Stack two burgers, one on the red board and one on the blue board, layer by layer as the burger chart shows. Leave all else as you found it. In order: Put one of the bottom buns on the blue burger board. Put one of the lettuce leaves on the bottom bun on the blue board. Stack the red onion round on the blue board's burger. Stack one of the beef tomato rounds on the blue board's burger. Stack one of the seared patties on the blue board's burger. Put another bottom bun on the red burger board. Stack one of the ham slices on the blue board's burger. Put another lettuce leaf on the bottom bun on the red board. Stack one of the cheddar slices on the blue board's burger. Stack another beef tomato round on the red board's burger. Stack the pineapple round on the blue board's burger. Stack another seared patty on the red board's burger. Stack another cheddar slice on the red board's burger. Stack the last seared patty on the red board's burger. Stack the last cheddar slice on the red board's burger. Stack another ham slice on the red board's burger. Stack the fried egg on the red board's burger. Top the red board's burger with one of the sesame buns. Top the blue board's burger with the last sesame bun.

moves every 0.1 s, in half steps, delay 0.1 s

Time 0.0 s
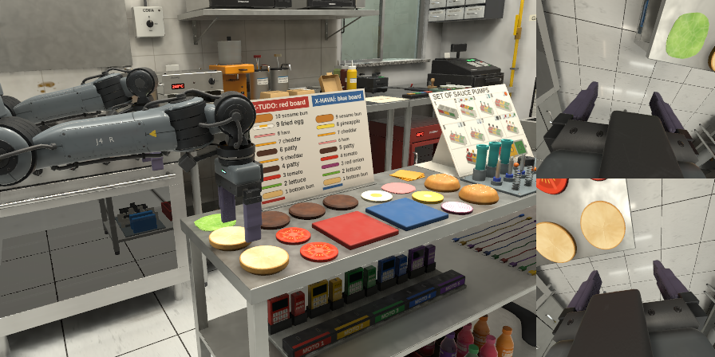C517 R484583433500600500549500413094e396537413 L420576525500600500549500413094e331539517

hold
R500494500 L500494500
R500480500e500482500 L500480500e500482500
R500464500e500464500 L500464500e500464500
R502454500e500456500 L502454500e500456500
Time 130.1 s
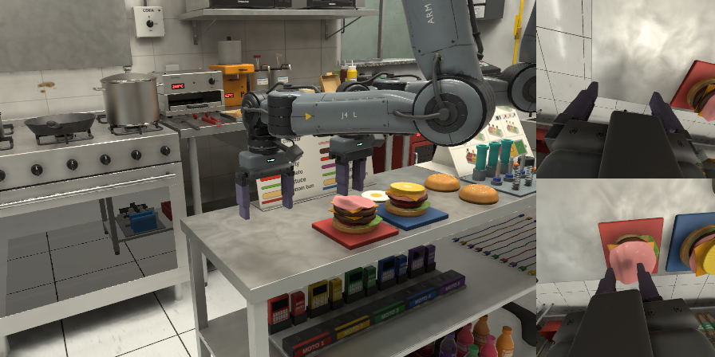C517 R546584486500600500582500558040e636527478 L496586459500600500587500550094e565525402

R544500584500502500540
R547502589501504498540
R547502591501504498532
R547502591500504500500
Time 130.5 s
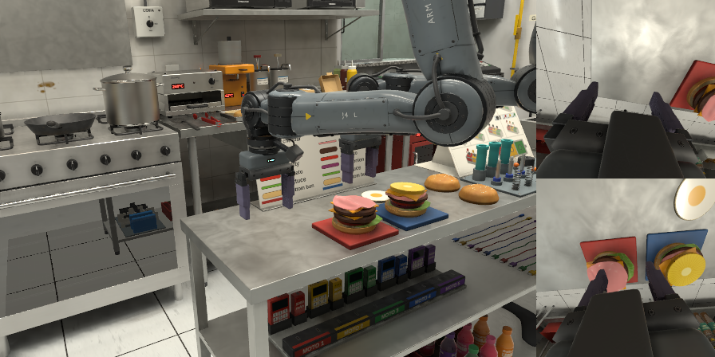C517 R556583506500600500583500555080e643528479 L496586460500600500587500550094e565525402

R547502591
R547502591502504501500
R547500591502504501500
R547502589501504498500
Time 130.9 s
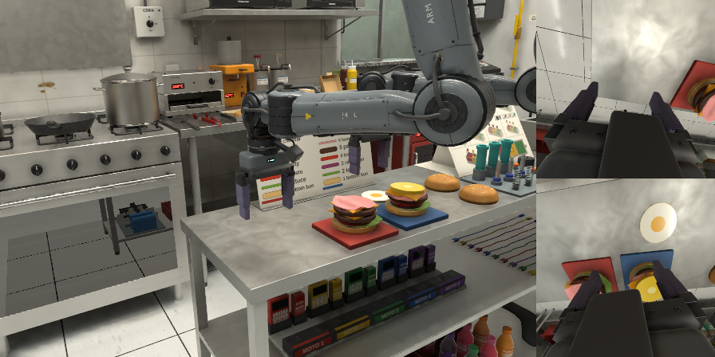C517 R566583524499600500585501553094e644528479 L496586459500600500587500550094e565525402

R541514581501504498500
R534528569
R524552543500504500500
R511570521
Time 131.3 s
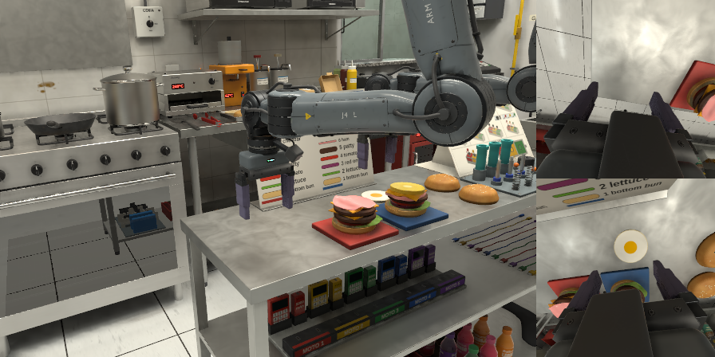C517 R576588543500600500586500551094e643528484 L496586460500600500587500550094e565525402

R504568507502502501500
R501552502502502501500e509498523
R500526500
R500506500
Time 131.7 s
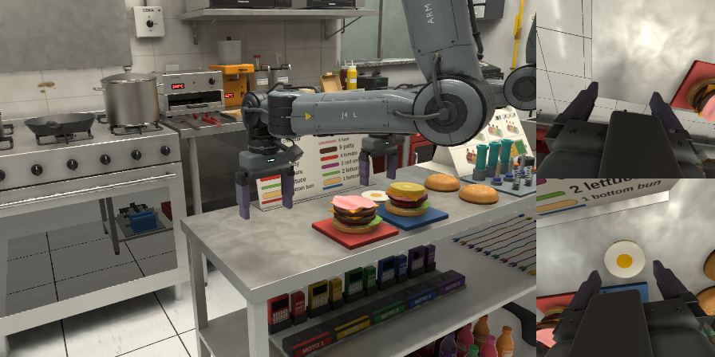C517 R577601545500600500587500549094e644528489 L496586459500600500587500550094e565525402

hold
hold
R500514500
R498530499
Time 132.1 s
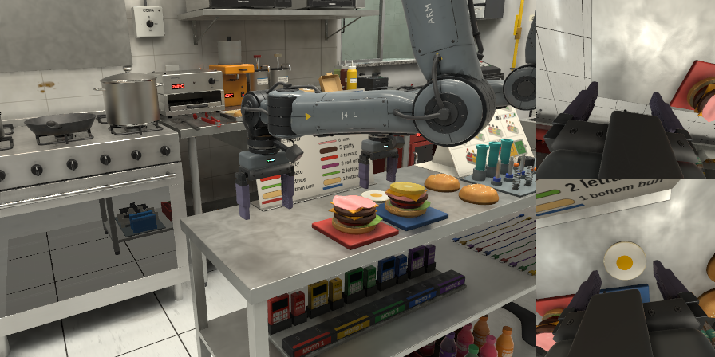C517 R576601544500600500587500549094e644527489 L496586459500600500587500550094e565525402

R498536499
R498534499
R500530500
R500526500
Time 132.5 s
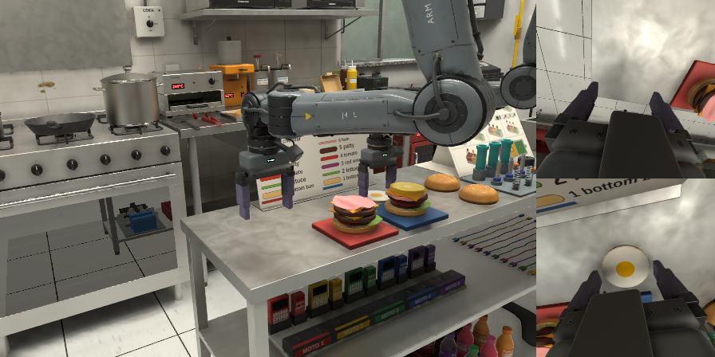C517 R576609544500600500587500549094e644527492 L496586460500600500587500550094e565525402

R500514500
hold
hold
R500502500500500500460
R500502500500500500460
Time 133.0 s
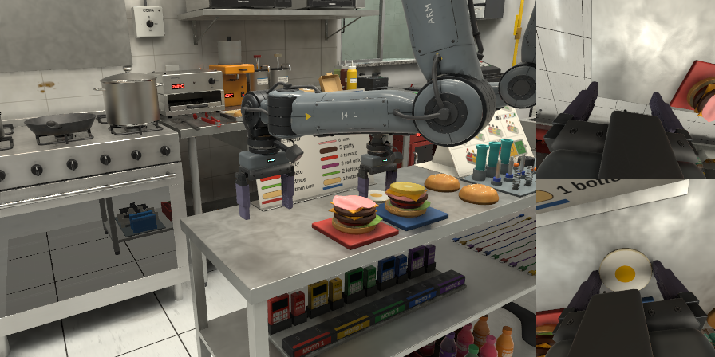C517 R576612544500600500587500549094e643527492 L496586459500600500587500550094e565525402

R500502500500500500460
R500502500500500500463
hold
hold
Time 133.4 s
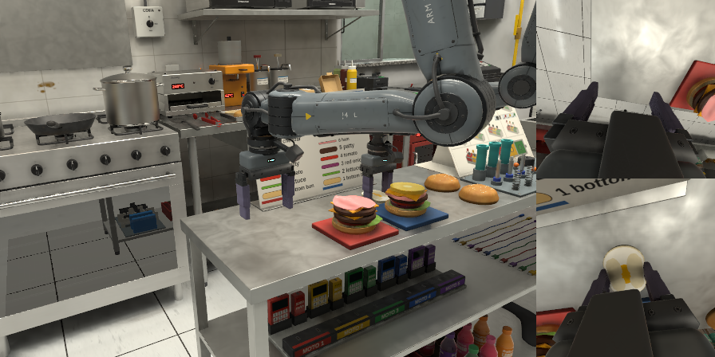C517 R576612545500600500587500549056e643527492 L496586460500600500587500550094e565525402

hold
hold
R500500500
R500486500
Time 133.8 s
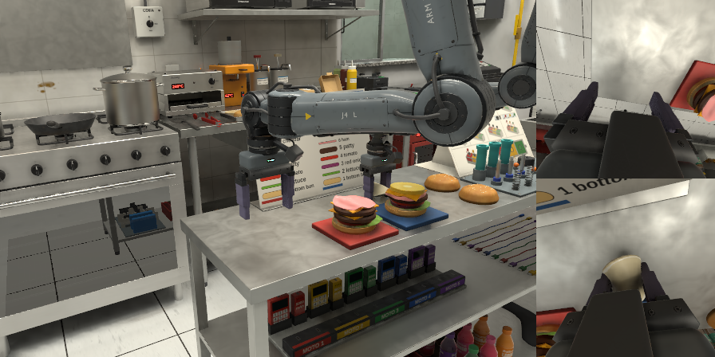C517 R576612544500600500587500549052e643527492 L496586460500600500587500550094e565525402

R500466500
R500446500
R500430500
R500422500
